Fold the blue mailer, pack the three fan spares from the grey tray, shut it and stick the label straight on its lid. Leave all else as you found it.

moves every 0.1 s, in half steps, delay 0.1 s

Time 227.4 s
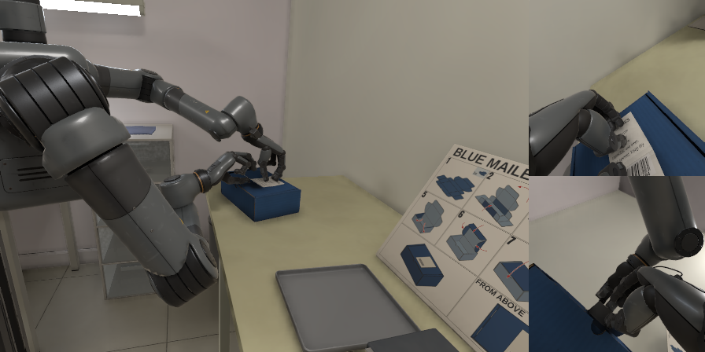C518 R487575478580541544530409530023t518524624i525564625m506564624r487540564e468579363 L505579487501600500414501449015t516469624i525439625m506436625r487460567e404520518

Rt498502499 Li501490502
Rt498503500 Li501489502
R500500500t498504500
R498498496t499504500
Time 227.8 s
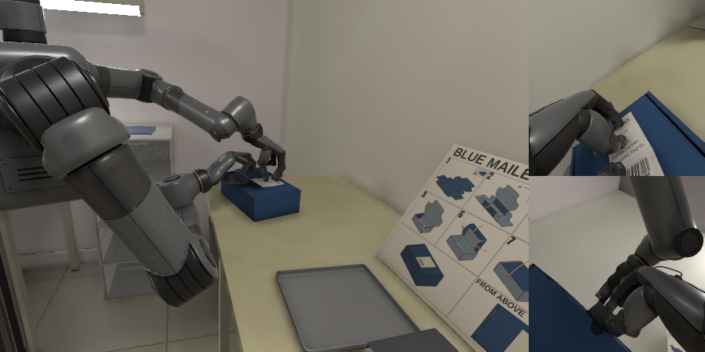C518 R487575478580541544530409530023t517524624i525564625m506564624r487540566e468579363 L505579487501600500414501449015t516469623i525439624m506436625r487460567e404520518

R496500495t499504499 Li501488502m500499501
R495500494t499505499 Lt502502501
R493498494
R490498494t499506499 L497522499i501488502
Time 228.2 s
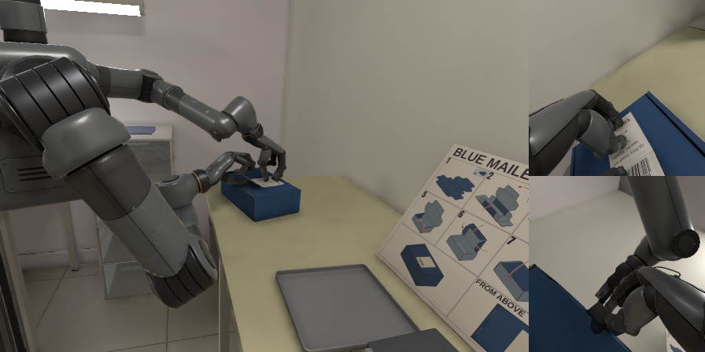C518 R487575477580541544530409530023t517525624i525564625m506564624r487540566e468579362 L506579487501600500414501449016t516470623i525437624m506437625r487460567e404520518

R488498494t499507498
R488498493
R488496493t499507498
R485496492t500507498
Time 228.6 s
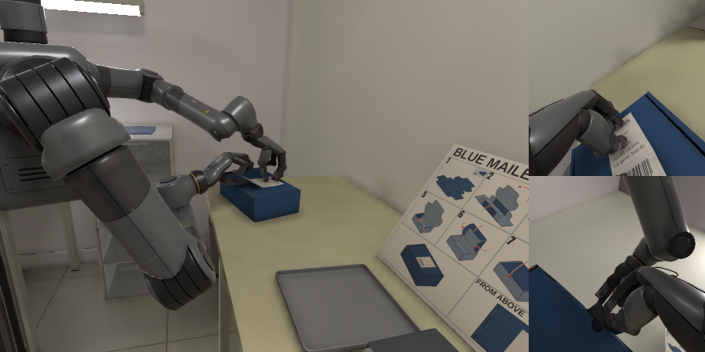C518 R485575476580541544530409530022t516526624i525564625m506564624r487540566e467579362 L506579487500600500414500449018t517471624i525436624m506437625r487460567e404520518

R478496491t500506499
R479502488t501500501 Lt501500500i501491502m500498500
R478504486t501498501 Lt501500500i501492502
R475504485
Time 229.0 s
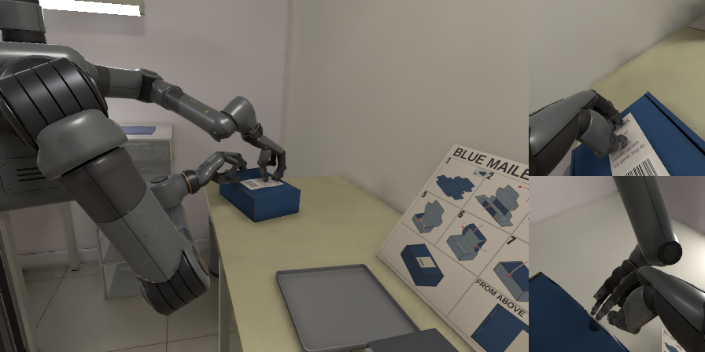C518 R480574473580541544530409530017t516531623i525564625m506564624r487540566e465580360 L505579486501600500414501449018t517470624i525435625m506436625r487460567e404520518

R484502490 Li501493502
Lm500501500
Lt501499500
Li501494502
Lt500499500m500501500
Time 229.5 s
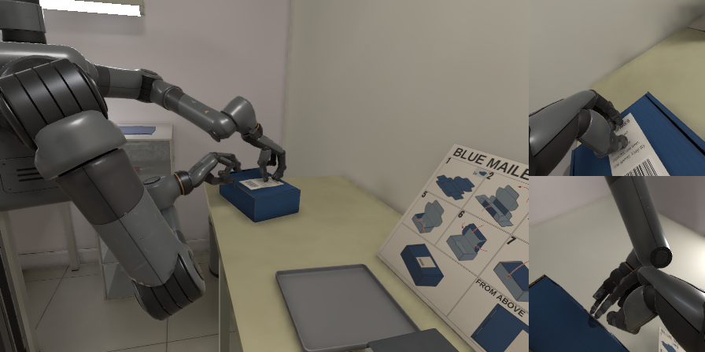C518 R477574471580541544530409530018t517530623i525564625m506564624r487540566e464581359 L505579486501600500414501449018t517471624i525435625m506436625r487460567e404520518

hold
R504504503
R506504504 Lt499500500i501493501
hold
hold
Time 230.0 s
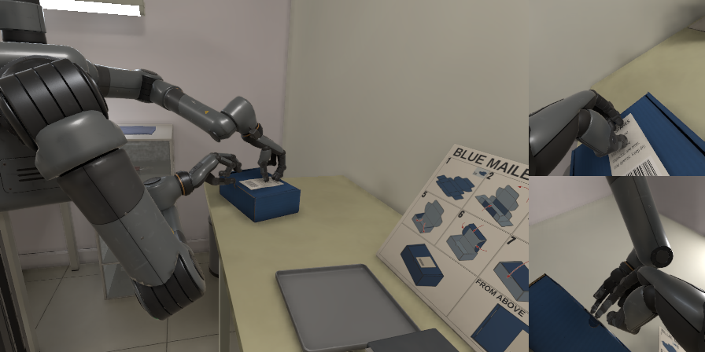C518 R477575472580541544530409530018t517530623i525564625m506564624r487540566e464581359 L506579487502600500414501449016t517469624i525436625m506437625r487460567e404520518

hold
R495516494496502515500 Li500494502
R486530485495502531500
R482536482495502536500e470512483 Li500494502
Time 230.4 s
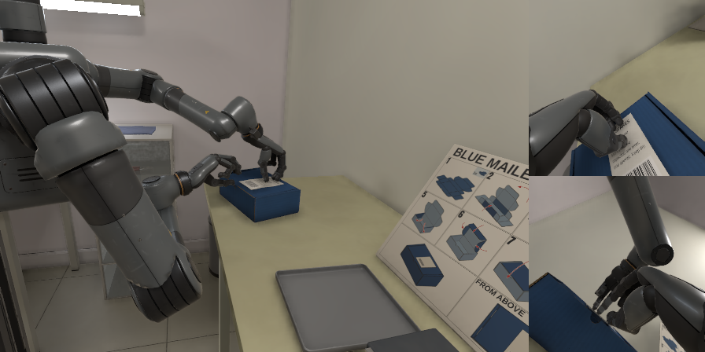C518 R476577470577548543537412531018t517530623i525564625m506564624r487540566e463582358 L506579487501600500414501449016t517469624i525436625m506437625r487460567e404520518

R486536485496502533500
R497542493496502524500 L496522500501498502500i500495501
R507548501497502512500 L492520497504496498500
R515540508498500505500 L489520496
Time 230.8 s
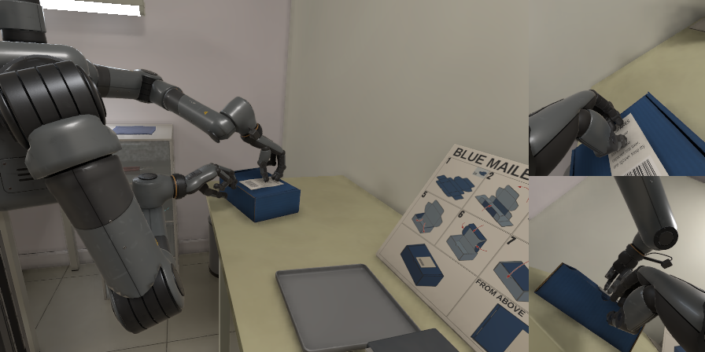C518 R473586468566564541554423533018t517530623i525564625m506564624r487540566e457584355 L505579486503600501415503448016t517469623i525435625m506437625r487460567e404520518

R519528511 L489518496501498502500
R515514508 L483518493t500503501i500498500
L476516487t500505501i500501500
Rm500503501 L470518483t500506501
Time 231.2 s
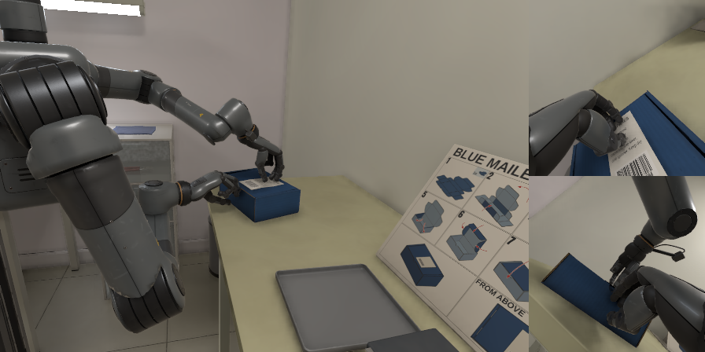C518 R475591469565564541555423533017t517530623i525564625m506562624r487540566e457584355 L503579485505600502415505447015t517465623i526430626m506437625r487460567e403521518

R505504502 L467516482t500509502i500505499
L465516483t500509502i499506499
Rm500504502 L467516482t499509502i499507499
Rm500504502 L470516483i499507499e491496504
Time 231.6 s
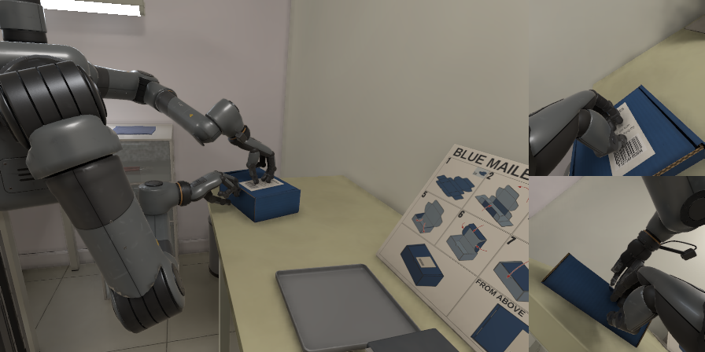C518 R475591469565564541555423533017t517530623i525564625m506562624r487540566e457584355 L497579481505600502416505447019t517470624i525432626m506437625r487460567e400521519

Rm500504502 L473516486t499505501i499506499e489496505
Rm500504501 L477514489i500504499
Rm500504501 L483514493t499507501
L489514496i500500499
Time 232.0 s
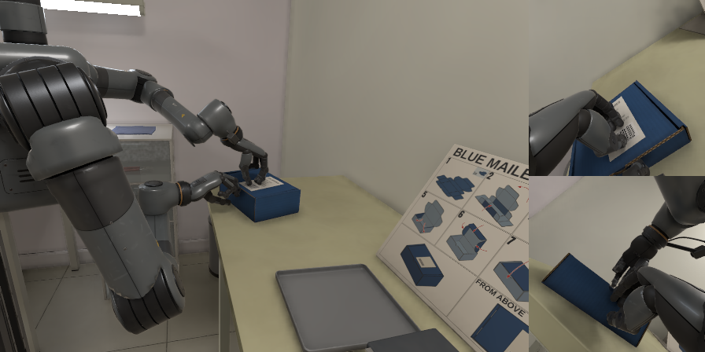C518 R475591469565564541555423533017t517530623i525564625m506563624r487540566e457584355 L492580478504600502415505447014t517468623i525439624m506437625r487460567e398520520

Rm500505502 Li500498500
hold
Lt499508502i500498501
Rm500505501
R496496497 L496504502
R487488491 L496492502i500499500
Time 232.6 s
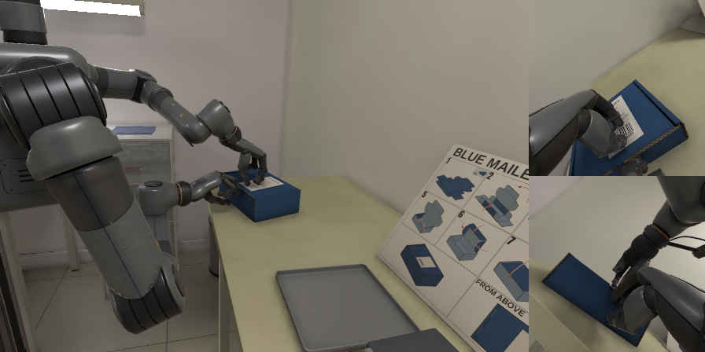C518 R475591469565564541555423533018t517530623i525564625m506563625r487540566e457584355 L492580478504600502415504447015t517469623i525438624m506437625r487460567e398520520

R478474486 L495474504t499507501
R475462485m500498499e496498495 L495452509499500503500t500499500
R475454485m500497499e496498500 L494442512t501495499
R479454488m500497499e495500503 L494442512499500503500t501494499
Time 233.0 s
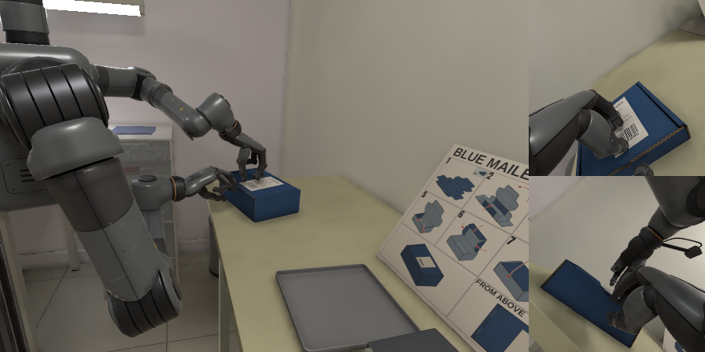C518 R471586466565565540555424534020t517530623i525564625m506568625r487540566e455585354 L491574479502600501415502447023t516476625i525437625m506437625r487460567e397517521

R488468493 L497460508
Rm500499500 L500484504
R499500498
hold
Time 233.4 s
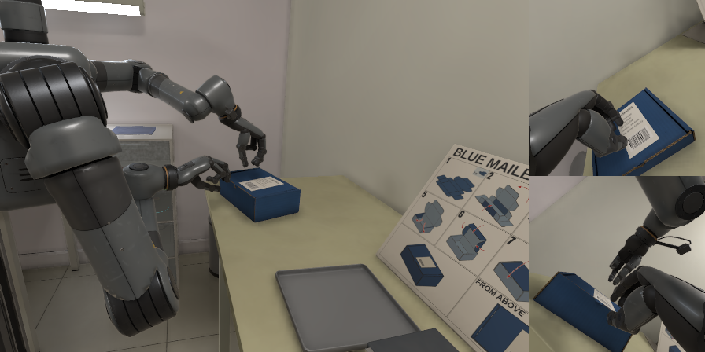C518 R468579465565565540555424534018t517530623i525564625m506565625r487540566e455585354 L490566481501600501415501447017t517470624i525437625m506437625r487460567e395513521

R500500500
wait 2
R497498499
hold
R497498499
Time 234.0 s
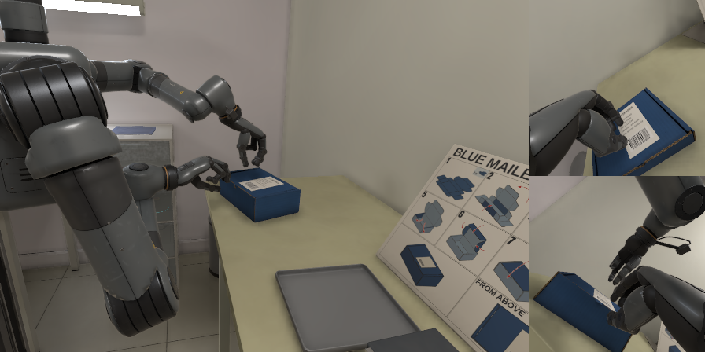C518 R468579465565565540555424534018t517530623i525564625m506564625r487540566e454585354 L490566481501600501415501447017t517470624i525437625m506437625r487460567e395513521

hold
hold
R528490489t500497500i500503500m500503500 L484490536500508500500t500502500i500497500m500497500
R558480477t500491500i501509500m500508500 L470480572500516500500t500507500i501492500m500492500
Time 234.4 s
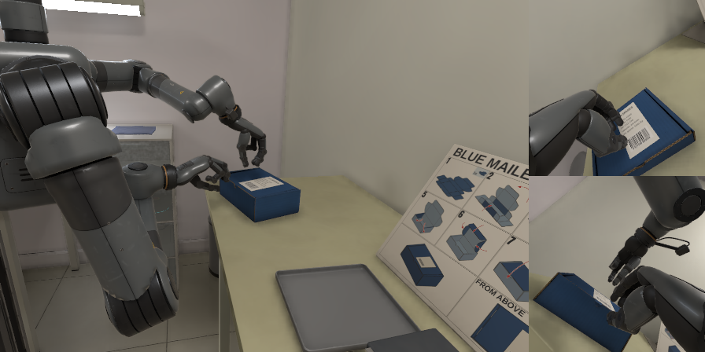C518 R468578464565565540555424534018t517530623i525564625m506564625r487540566e454585354 L490566481501600501415501448017t517470624i525437625m506437625r487460567e395513521

R568474475t500486500i501514500m500513500 L462476589498518501500t500513500i501487500m500487500
R567472473t500483500i502516500m500517500 L462476589498518501500t500517500i502484500m500484500
R569474472t500482500i502517500m500518500e535480466 L463474586500518500500t500518499i502482500m500482500e417460497
R570474471t500481500i502517500m500518500e535476466 L465476585500518500500t500518499i502482500m500482500e425460491
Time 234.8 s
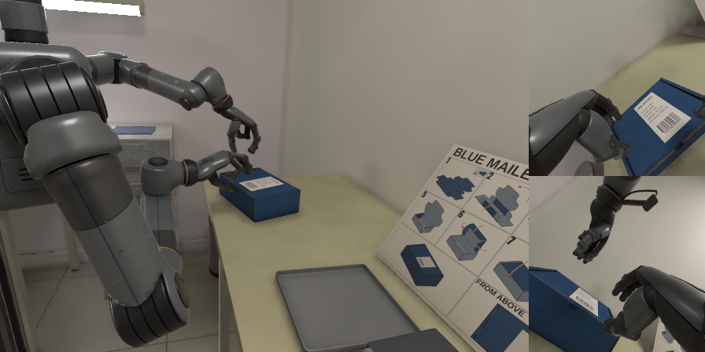C518 R483573458564565540555424534049t517514624i527580625m506580625r487540566e460582347 L482561500500600500408501460046t517485624i526422625m506422625r487460567e377507524

R569474474t500482500i502518500m500518500e531476468 L465476585500518500500t500518500i502482500m500482500e434466487
R568474475t500483499i501514500m500518500e527476467 L465476585500518500500t500516499i501486500m500482499
R568474475t500487498i501509499e527476467 L465476585500518500500t500514498i501490499m500486499
R567474473i501506498e525474468 L467478580500518500500i501494499
